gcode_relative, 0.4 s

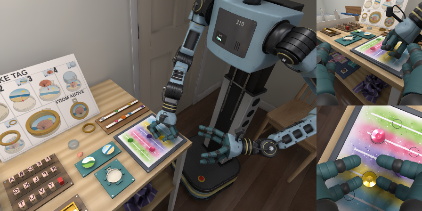R 482 101 841, 45 37 -81, 63 -77 0, 19, tips 19 -18 109, 19 17 109, -19 17 109, -19 -18 109. L 383 241 924, 82 -57 -7, -57 -82 -2, 112, tips 19 66 131, 19 -66 131, -19 -66 131, -19 66 131. Base. Camera 762 541 1500, -38 -64 -66, -88 48 4

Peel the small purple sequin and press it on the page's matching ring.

T1 G91 G1 X-0.8 Y-45.1 Z16.8 A0.3 B-0.3 C-4.7 S19.8
